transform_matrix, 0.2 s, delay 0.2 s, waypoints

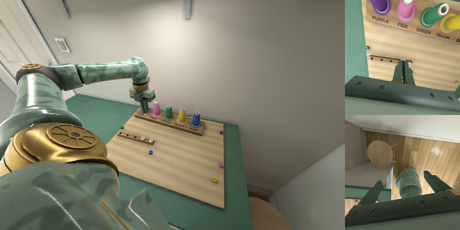R 388 -326 220, 0 0 -100, -65 -76 1, 110. L 365 525 174, -1 -1 -100, 44 -90 1, 4. Base. Head 48 39. Camera 138 64 546, 52 58 -63, 74 -67 0
right matrix: 0.762 -0.647 -0.005 0.388 -0.647 -0.762 -0.004 -0.326 -0.001 0.006 -1.000 0.220; gripper: 0.110
left matrix: 0.899 0.437 -0.007 0.365 0.437 -0.899 -0.010 0.525 -0.011 0.006 -1.000 0.174; gripper: 0.004
base: 0.000 0.000 0.000
head: 0.839 0.683

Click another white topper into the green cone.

right matrix: 0.762 -0.647 -0.005 0.388 -0.647 -0.762 -0.003 -0.327 -0.002 0.006 -1.000 0.220
left matrix: 0.903 0.430 -0.011 0.457 0.430 -0.903 -0.003 0.527 -0.011 -0.002 -1.000 0.186; gripper: 0.000
head: 0.837 0.684
